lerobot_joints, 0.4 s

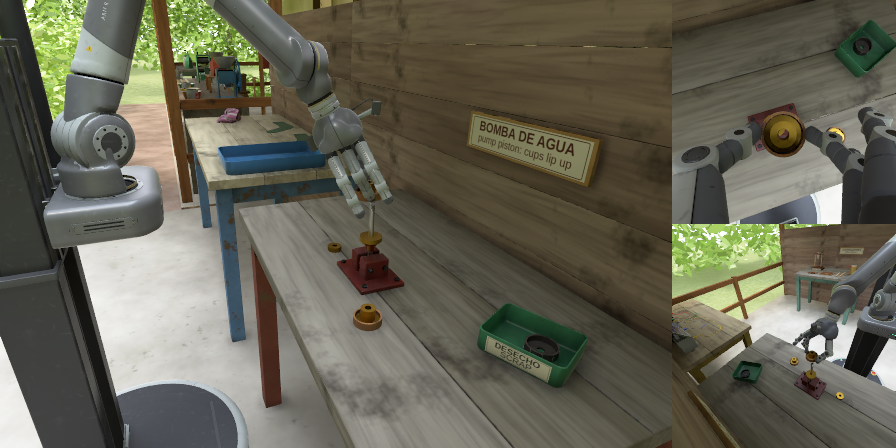R joints -33 17 -62 122 34 29 46, 575 -205 1050, 45 -17 -88, -36 -93 0, 53, tips 0 -40 176, 30 98 175, 0 36 178, -30 95 176. Torso joints 762. Camera 184 -966 1334, 36 85 -40, 92 -38 1
{"j1.pos": -33.5, "j2.pos": 17.3, "j3.pos": -61.8, "j4.pos": 122.5, "j5.pos": 34.1, "j6.pos": 28.9, "j7.pos": 45.9, "grip.pos": 35, "thumb_x.pos": 0.0, "thumb_y.pos": -39.9, "thumb_z.pos": 175.8, "index_x.pos": 30.3, "index_y.pos": 98.4, "index_z.pos": 175.2, "middle_x.pos": 0.0, "middle_y.pos": 36.0, "middle_z.pos": 177.8, "ring_x.pos": -30.3, "ring_y.pos": 95.1, "ring_z.pos": 176.0, "t1.pos": 761.8}

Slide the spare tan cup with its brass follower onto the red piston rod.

{"j1.pos": -41.4, "j2.pos": 13.2, "j3.pos": -66.7, "j4.pos": 127.0, "j5.pos": 29.8, "j6.pos": 26.1, "j7.pos": 50.6, "grip.pos": 25, "thumb_x.pos": 0.0, "thumb_y.pos": -32.9, "thumb_z.pos": 174.7, "index_x.pos": 30.3, "index_y.pos": 98.0, "index_z.pos": 175.4, "middle_x.pos": 0.0, "middle_y.pos": 25.2, "middle_z.pos": 175.7, "ring_x.pos": -30.3, "ring_y.pos": 94.9, "ring_z.pos": 176.0, "t1.pos": 761.8}
